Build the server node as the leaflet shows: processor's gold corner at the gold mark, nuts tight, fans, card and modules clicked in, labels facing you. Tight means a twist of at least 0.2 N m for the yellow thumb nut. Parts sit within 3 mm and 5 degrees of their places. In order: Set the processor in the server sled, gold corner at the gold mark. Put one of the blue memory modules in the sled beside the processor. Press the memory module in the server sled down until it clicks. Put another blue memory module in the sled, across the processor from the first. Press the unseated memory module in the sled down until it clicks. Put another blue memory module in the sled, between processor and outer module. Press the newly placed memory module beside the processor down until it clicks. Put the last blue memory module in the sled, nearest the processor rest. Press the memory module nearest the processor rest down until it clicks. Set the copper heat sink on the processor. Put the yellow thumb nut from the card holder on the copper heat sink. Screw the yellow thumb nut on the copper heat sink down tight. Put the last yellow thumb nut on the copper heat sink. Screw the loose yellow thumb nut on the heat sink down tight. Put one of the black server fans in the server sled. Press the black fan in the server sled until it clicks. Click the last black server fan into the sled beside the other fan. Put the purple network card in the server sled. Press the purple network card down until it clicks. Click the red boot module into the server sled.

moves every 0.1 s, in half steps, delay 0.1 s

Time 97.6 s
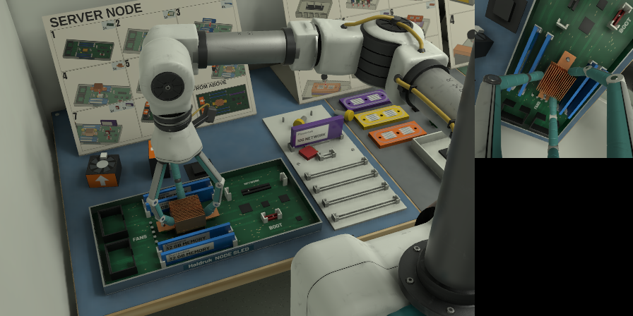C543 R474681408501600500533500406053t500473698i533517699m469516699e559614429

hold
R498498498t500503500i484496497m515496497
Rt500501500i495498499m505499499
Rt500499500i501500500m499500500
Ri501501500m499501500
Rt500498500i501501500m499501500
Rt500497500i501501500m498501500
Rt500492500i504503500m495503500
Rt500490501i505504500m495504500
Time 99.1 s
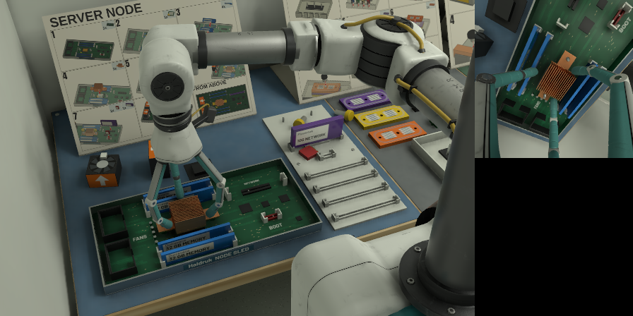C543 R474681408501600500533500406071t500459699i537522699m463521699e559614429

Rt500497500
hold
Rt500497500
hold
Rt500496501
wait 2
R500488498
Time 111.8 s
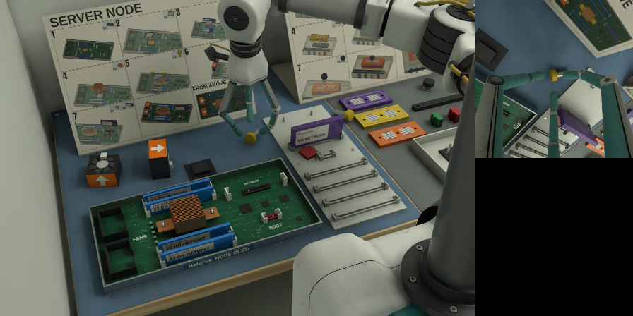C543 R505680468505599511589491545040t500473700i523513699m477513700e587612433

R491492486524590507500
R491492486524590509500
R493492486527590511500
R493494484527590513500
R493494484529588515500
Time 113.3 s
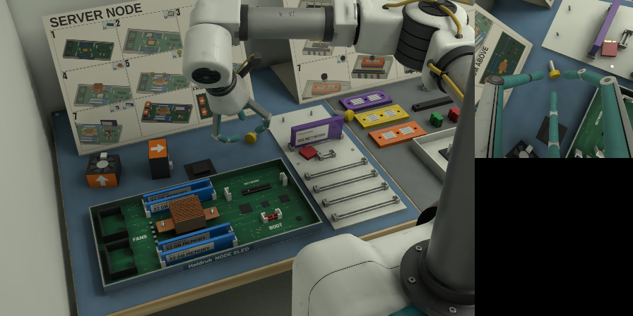C543 R502678464522586547519543412040t500473700i523513699m477513700e575609433

R495502488538574534500e470476494
R496504492536568534500e472478493
R500512500527550527500e480486495
R504518508517532517500e488488497
R505516510
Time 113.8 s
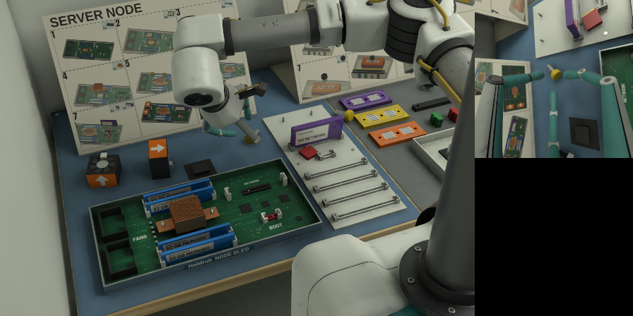C543 R502678463527579555470561427040t500473700i523513699m477513700e569603431

hold
R500502500
hold
hold
R502504504502500500500
R505512510
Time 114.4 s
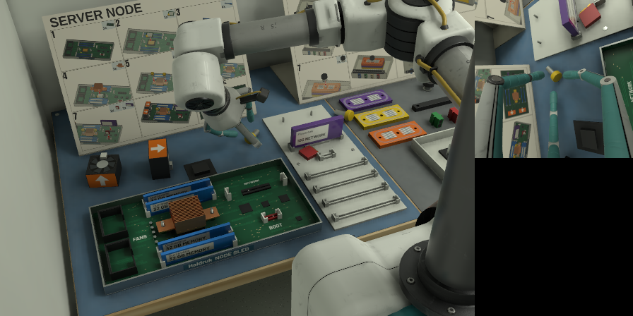C543 R502680464527578556465562430040t500473700i523513699m477513700e569602431

R509522520502500498500
R509528524
R511530523
R509528522
R509520516
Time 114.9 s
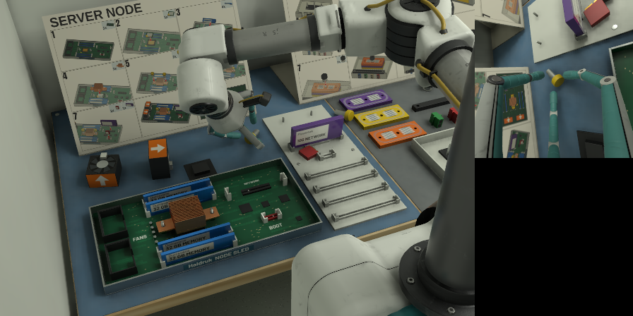C543 R504685469528578556466563430040t500473700i523513699m477513700e570605432

R505514510
hold
hold
hold
Rt500503500i498499500m503499500
Rt500505500i496498500m505497500
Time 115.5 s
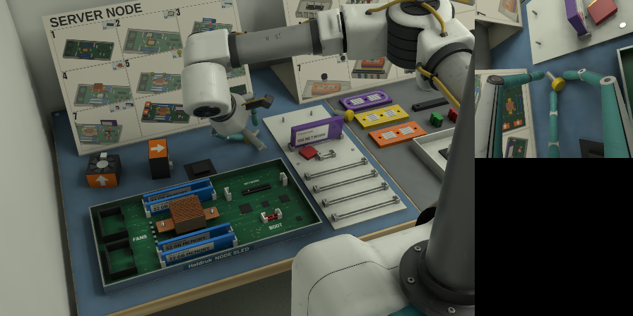C543 R505688471528578556466563430040t500473700i523513699m477513700e571606432

Rt500505500m505497500
Rt500505500i496498500m505497500
Rt500505500i496498500m505497500
Rt500505500i496498500m505497500
Rt500505500i501500500m501500499
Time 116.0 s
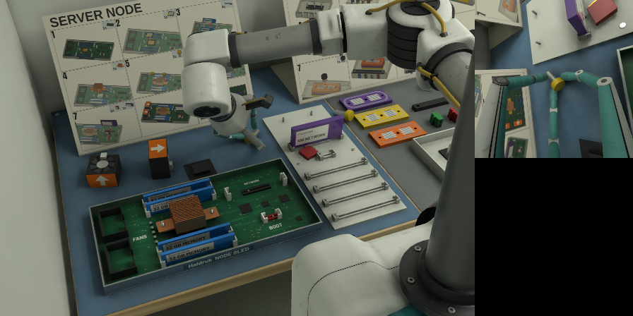C543 R505688471528578556466563430026t500482699i518510700m483509700e571606432

Rt500505500
Rt500505500
Rt500505500i499500500
Rt500505500
Rt500505500
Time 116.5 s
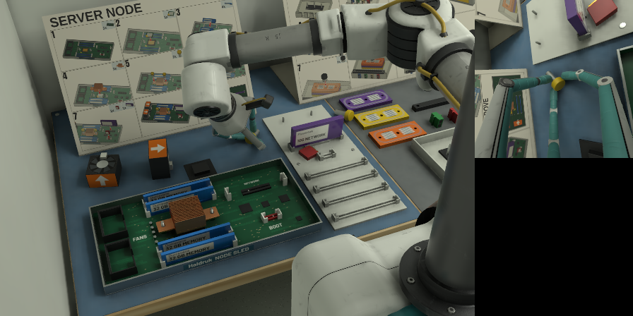C543 R505688471528578556466563430022t500490700i520511700m483509699e571606432

Rt500501500i497499499m502499500
Rt500504498i492495497m507496498
Rt500508496i486492495m513493496
Rt500510496i485492495m515492495
hold
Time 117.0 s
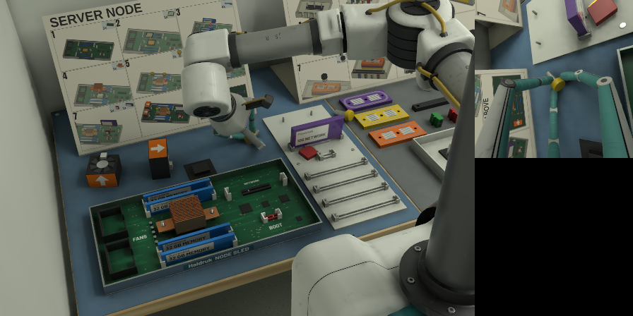C543 R505688471528578556466563430017t500493698i518509699m484509699e571606432

hold
R500490498
R498480496
R495464486492500504500
R490456470480500509500
R483452445461500518500
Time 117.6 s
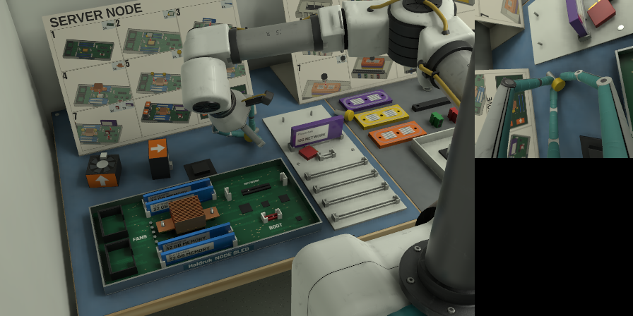C543 R505685470527579555465561429017t500494698i518509699m484509699e571605432

R476454421443500527500
R469458404430500534500t500507497i485495495m515493494
R466462394422500538500
R464466390418500540500
R464470388416500540500
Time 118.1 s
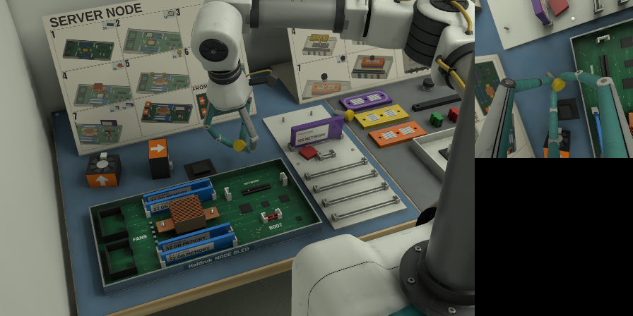C543 R499678451509598517457520412017t500494698i517510699m484508699e580607433

R464474388416500542500
R464478388416500542500
R464484388418500542500
R466490394422500538500
R471502413438500531500i486494496m516494495
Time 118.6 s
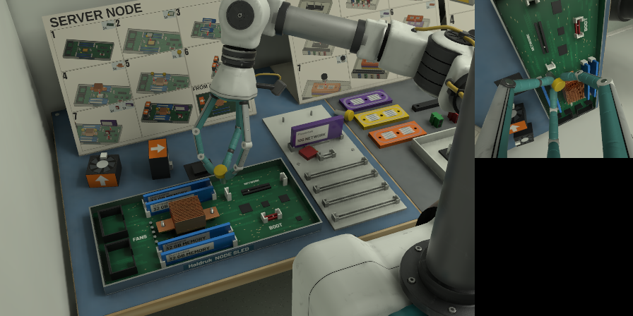C543 R490674425481590461461457419017t500494698i517510699m484508699e588623433

R481514439455500522500
R488514467
R495510482488500505500
hold
R498500496
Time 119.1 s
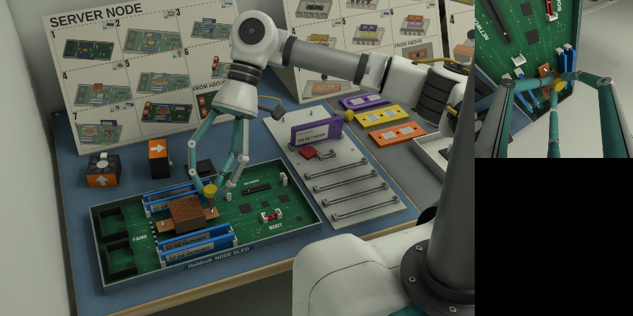C543 R486674414471575440467433433017t500494698i518510699m484509699e590637431

hold
hold
Rt500506498i485495495m516494494
hold
R498500498
hold
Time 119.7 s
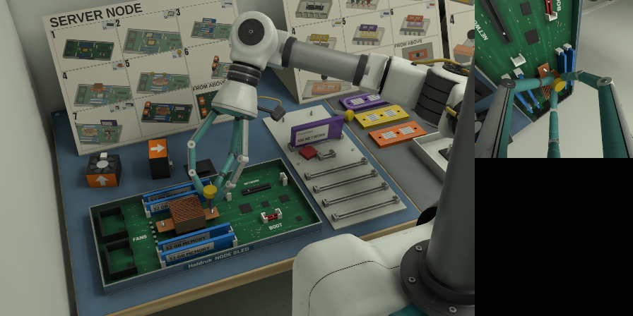C543 R486675414471574440467433433017t500494698i517510699m484509699e590637430

hold
R500500498502500500500
R500498498
R500498496506500498500
R498498496506500498500
R498500494508500498500t500505499m516495494
R498504494506500498500
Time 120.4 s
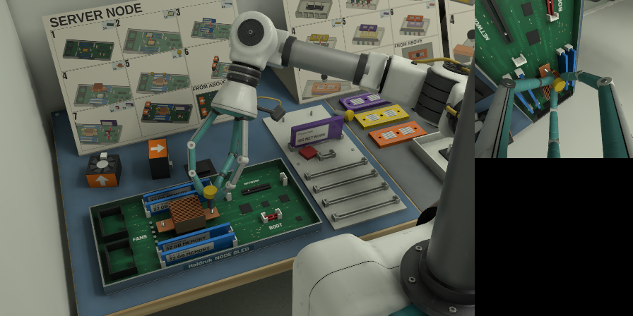C543 R486675414472576442467435432017t500494698i517510699m484509699e590637431

R498510496
R500514498
R500516498
R500514498
Ri485494496
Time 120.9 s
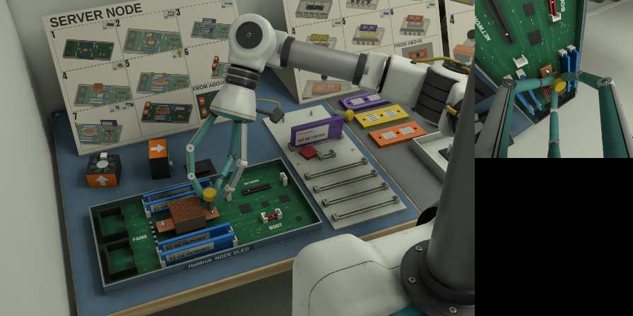C543 R486677414472578443466437430017t500495698i517511699m484510699e590637431

hold
Rt500502499
Ri486491495
Rt499501500
hold
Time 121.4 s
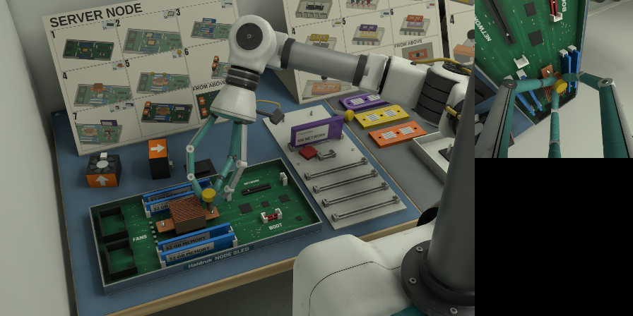C543 R485677414472577443467437430017t500497697i517513699m484512699e590637431

R500506496
R500502496m517492494
R500496498
R500490498
R500488498500498500500i484493495
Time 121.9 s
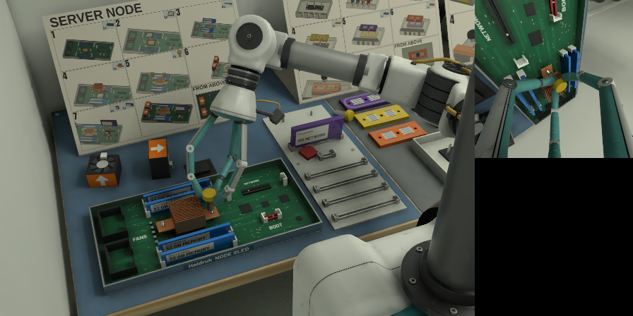C543 R485677414472577443466437430017t500496698i518512699m485511698e590637431

Ri483494495m517492494
hold
R500496498
Ri484496495
Rm516494494
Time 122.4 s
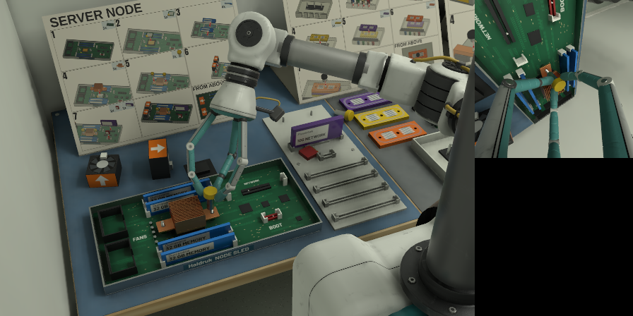C543 R486676414473577443467437430017t500494699i518510699m485509698e590636431

hold
hold
R500498496502502500500
R498498496504502498500
R498496496506500496500
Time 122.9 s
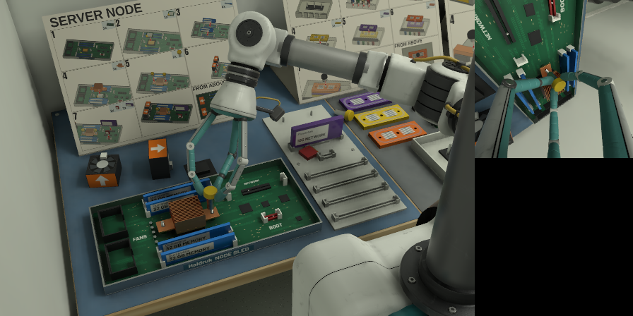C543 R486676414472577443467437430017t500494699i518510699m485509698e590636431

R498496494510500493500
R498498494510500493500
R498500494510500493500
R498506494
R498510496
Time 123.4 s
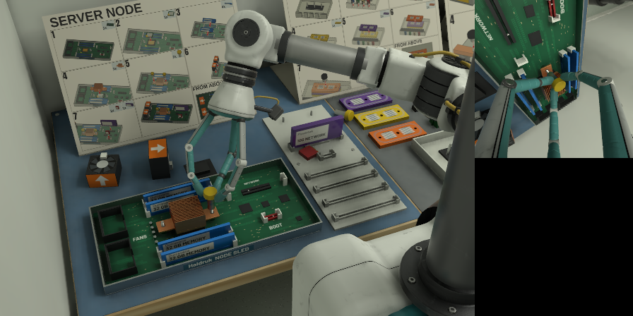C543 R486676414475581447465441427017t500494699i518510699m485509698e589634431

R498510496
R500508498
hold
R500502498m517495495
hold
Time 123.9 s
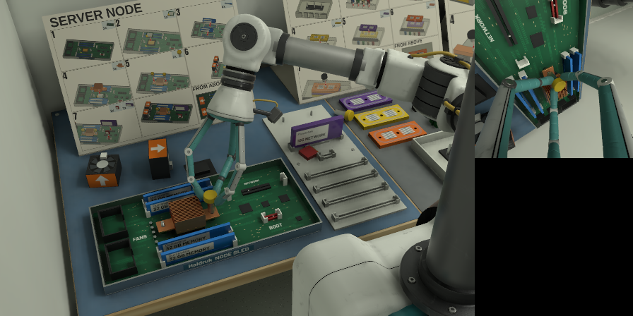C543 R486678414476582448464443426017t500494699i518510699m485509698e589634431

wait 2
Rt500502499i492498498m508497497
R498498496t500499500i500499500m500499500
Ri501500500m499500500
Rt500498500i501501500m499501500
Rt500498500i501502500m499502500
Rt500497500i502502500m498502500
Rt500489500i505503500m494503500
R500498498t500488501
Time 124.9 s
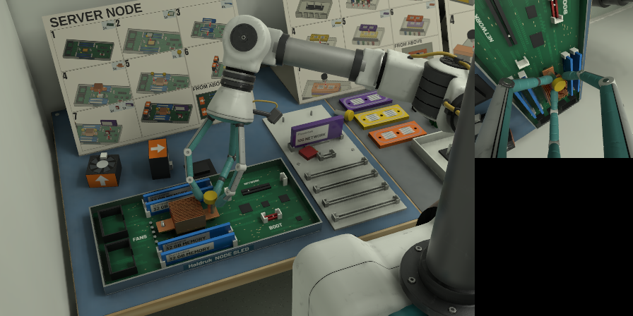C543 R486678413476582448464443426025t500490699i521513699m482511699e589634431

Rt500490501i502501500m497501501
Ri499499500m501499501
Ri497498500m503498501
Ri496497500
Rm502499500
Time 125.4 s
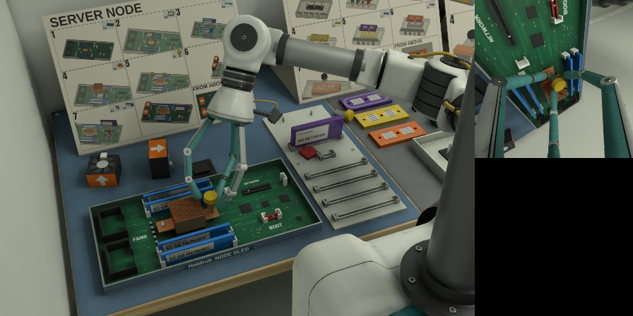C543 R486678413476582448464443426035t500478700i522513699m479512700e589634431

Ri498499500
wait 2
R498494492514500493500
R495490490525500489500
R493486486535500484500
R493486484539500482500
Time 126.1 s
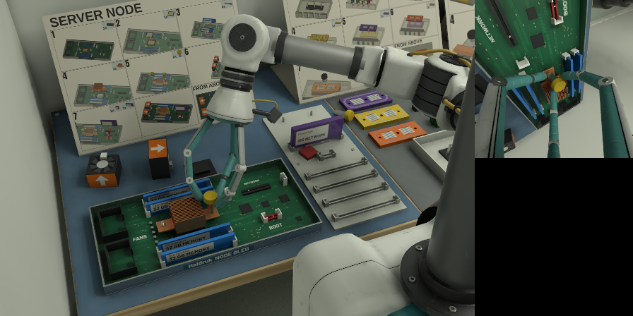C543 R486678413478585453463448423032t500478700i520511699m480511700e588632432

R493488484539500482500
R493490484539500482500
R493490484539500482500
R493490484539502482500
R493490484539502482500
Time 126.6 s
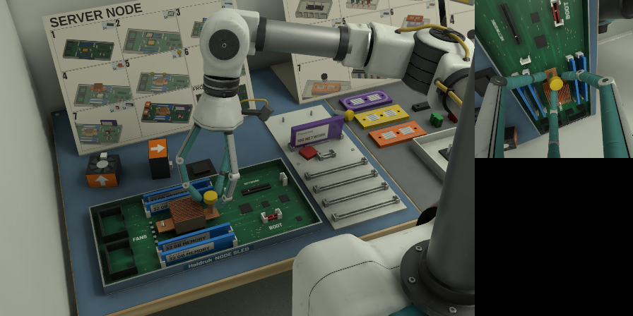C543 R485677412489597477458475413032t500478700i520511699m480511700e581620433

R493492484537498482500t500501500i498499500m502499500
R495494488527484489500t500505498i495497498m506497498
R498496492518464493500t500501500i499499500m501499500
R500498498508428498500
R500498498502396500500m498501501
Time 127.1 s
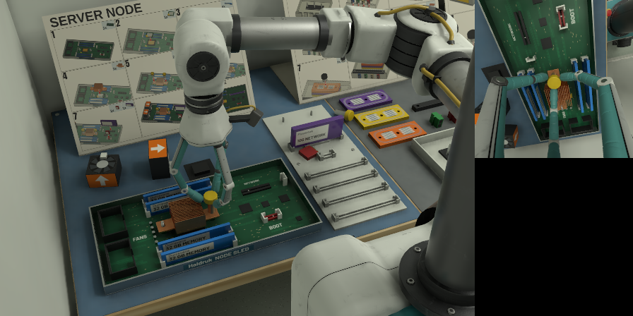C543 R485676412499600499462499407025t500481699i517510698m484509699e572611432

R500498498500374500500
R498498498500366500500
R498498498500362500500
R498498498500360500500
R500498496500360500500
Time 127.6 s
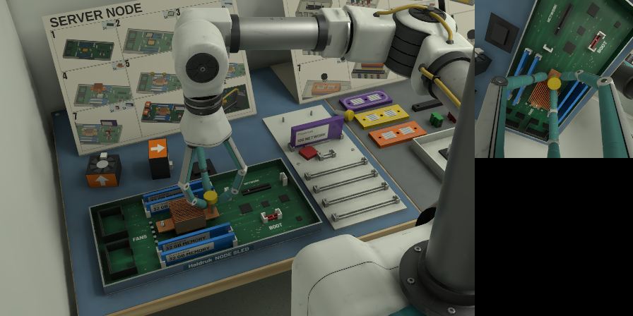C543 R485676412500600500541500409029t500479700i518510699m482510700e571611432

R500498496500360500500
R500498498500360500500
R498498498500360500500
R498498498500360500500
R498498498500360500500
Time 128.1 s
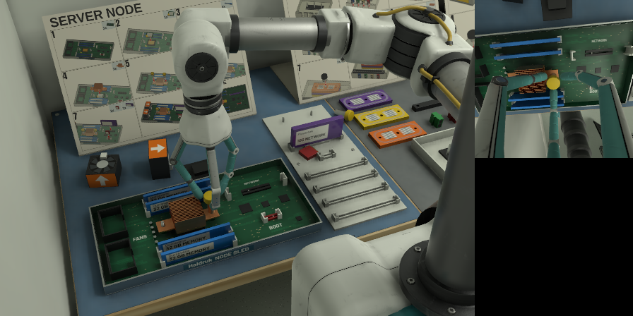C543 R485676412500600499598500482029t500479700i518510699m482510700e571612432

R498498498500360500500
R498498498500360500500
R498498496500360500500
R500498496500360500500
R500498496500360500500
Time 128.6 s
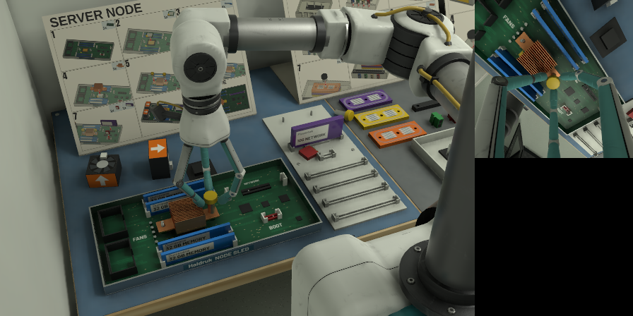C543 R485676412501600500570500571029t500479700i518510699m482510700e571612432

R500498498500360500500
R500498498500360500500
R498498498500360500500
R498498498500360500500
R498498498500360500500
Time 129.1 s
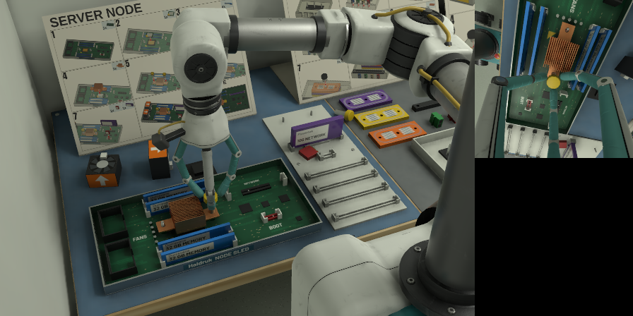C543 R485676412500600500481500598029t500479700i518510699m482510700e571612432

R500498496500360500500
R500498496500360500500
R500498496500360500500
R498500498500370500500t500504500i498499500m503499500
R498502498500418500500t500506500i496498500m505498500
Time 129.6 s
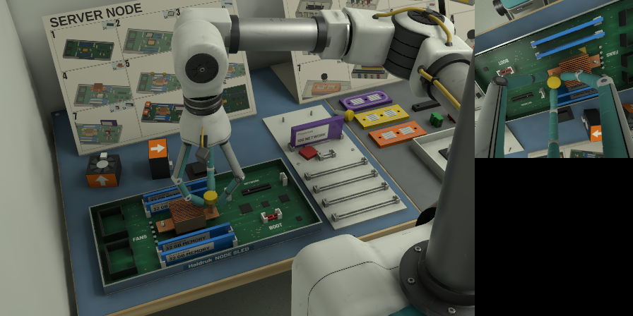C543 R485676412500600500409500540029t500479700i518510699m482510700e571612432

R498502498500480500500t500506500m505497500
R500502498500550498500t500501500i500500501m505497500e500496500
R500502498500600498500t500505498i496497498m505497498
R498500496500630500500t500510496i488493495m511493495
R498500496500642500500t500511496i485493495m511492495
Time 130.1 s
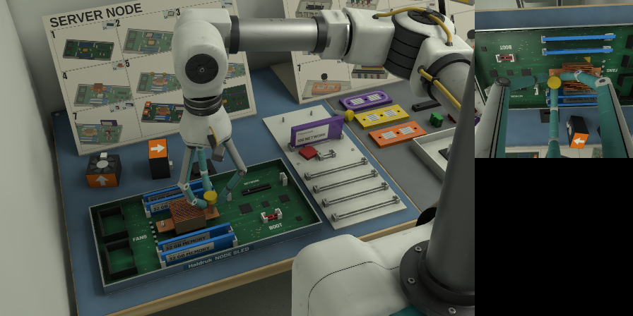C543 R485676412500600500405500530023t500483700i517509700m486509700e571612432

R498498496500646500500i487494496
R498498498500648500500i486493495m512492495
R498498498500648500500
R498498498502648500500t500512496m513492495
R498498498502648500500t500513496i484492494m515491494
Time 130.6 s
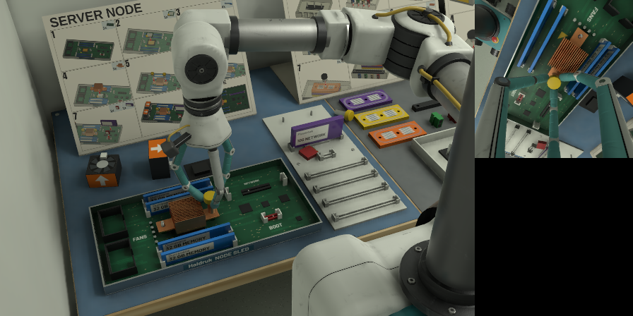C543 R485676412500600500474500596021t500483699i515509699m486508699e571612432

R498498498500648500500t500515495i483491493m517491493
R498498500500648500500
R498498500500648500500i483490494
R498498500500648500500m517490493
R498498500502648500500
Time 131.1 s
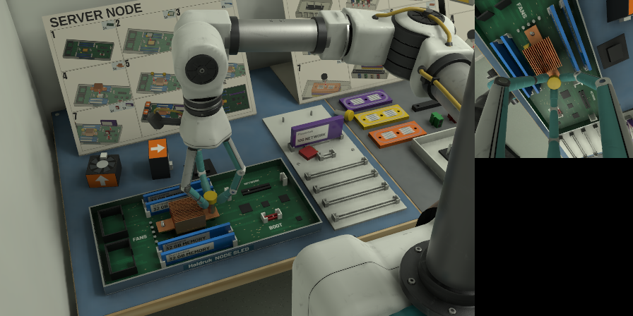C543 R485676411500600499568501573020t500484699i515509699m487508699e571612432

R498498500502648500500
R500498500500648500500
R500498502500648500500
R500498502500648500500e504494500
R500496500500648498500
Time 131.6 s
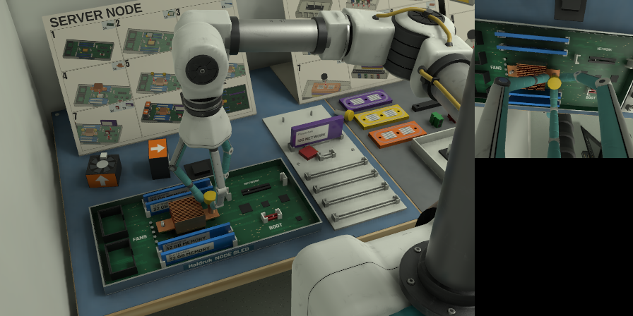C543 R485676411499600499598500480020t500484699i515509699m486508699e571612432

R500496500500648498500
R500498500500648498500
R502498500502648500500
R502496500502648500500
R502496498502648500500
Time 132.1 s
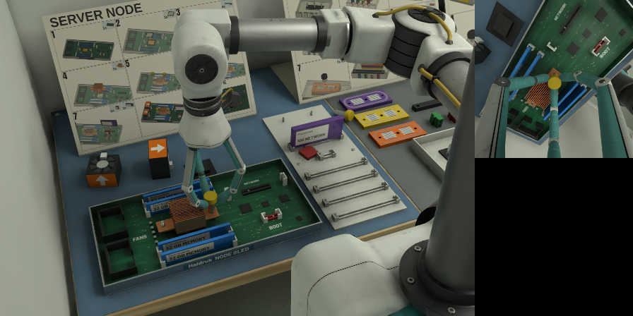C543 R485676412499600499534500406020t500484699i515509699m486508699e571611432

R502496498500648500500t500513496
R500496498500648500500
R500496498500648500500
R500496498500640500500
R500496498500602500500
